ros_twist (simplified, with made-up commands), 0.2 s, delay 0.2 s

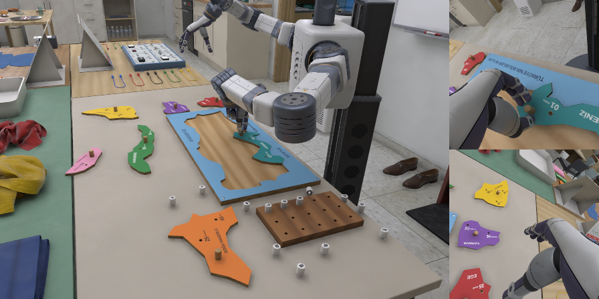R 500 -241 230, 0 0 -100, 100 0 0, 96, tips 15 -12 123, 21 106 124, 4 106 125, -13 107 122, -28 104 102. L 326 144 41, -10 1 -100, 24 97 -1, 21, tips 14 -28 124, 23 -65 125, 6 -65 125, -10 -42 58, -22 -40 53. Base. Camera 410 1294 549, -2 -89 -46, -100 2 1

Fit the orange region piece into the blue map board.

right_twist: {linear: {x: 0.000, y: -0.010, z: 0.000}, angular: {x: 0.00, y: 0.00, z: 0.00}}
right_gripper: {position: 0.096}
right_thumb: {thumb_x: 0.000, thumb_y: 0.000, thumb_z: 0.000}
right_index: {index_x: 0.000, index_y: 0.000, index_z: 0.000}
right_middle: {middle_x: 0.000, middle_y: 0.000, middle_z: 0.000}
right_ring: {ring_x: 0.000, ring_y: 0.000, ring_z: 0.000}
right_little: {little_x: 0.000, little_y: 0.000, little_z: 0.000}
left_twist: {linear: {x: 0.000, y: 0.005, z: 0.016}, angular: {x: 0.00, y: 0.00, z: 0.00}}
left_gripper: {position: 0.023}
left_thumb: {thumb_x: 0.000, thumb_y: 0.000, thumb_z: 0.000}
left_index: {index_x: 0.000, index_y: -0.009, index_z: 0.000}
left_middle: {middle_x: 0.000, middle_y: 0.000, middle_z: 0.000}
left_ring: {ring_x: 0.000, ring_y: 0.005, ring_z: 0.014}
left_little: {little_x: 0.005, little_y: 0.006, little_z: 0.020}
cmd_vel: {linear: {x: 0.000, y: 0.000}, angular: {z: 0.00}}
